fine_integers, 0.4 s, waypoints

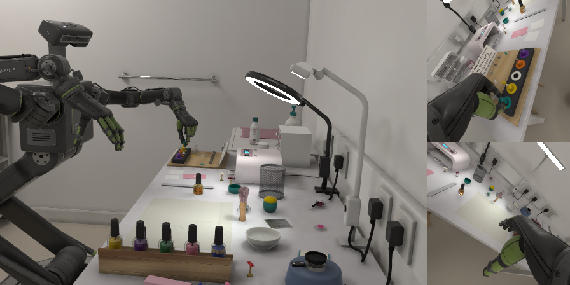R 342 -477 204, 0 0 -100, 100 0 0, 96, tips 15 -12 123, 21 106 124, 4 106 125, -13 107 122, -28 104 102. L 454 282 58, 0 1 -100, -77 64 0, 3, tips 16 -34 124, 16 -59 125, 7 -45 63, -10 -42 56, -22 -41 51. Base. Camera 742 -1560 455, -9 97 -21, 100 9 3
34202,-47673,20364,-22197,-22209,-21,9600,1494,-1203,12306,2111,10564,12424,394,10632,12533,-1255,10668,12163,-2815,10435,10223,45414,28222,5815,-13365,28364,106,329,1555,-3352,12397,1638,-5856,12529,684,-4506,6276,-1004,-4246,5586,-2193,-4137,5071,0,0,0

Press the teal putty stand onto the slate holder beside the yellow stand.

34169,-47682,20374,-22204,-22212,-13,9600,1492,-1200,12307,2112,10562,12425,393,10631,12533,-1256,10665,12164,-2816,10434,10224,45472,28326,5221,-13372,28368,127,0,1730,-4945,11883,1874,-4264,11911,681,-4504,6337,-1009,-4304,5562,-2159,-4153,5043,2,13,0
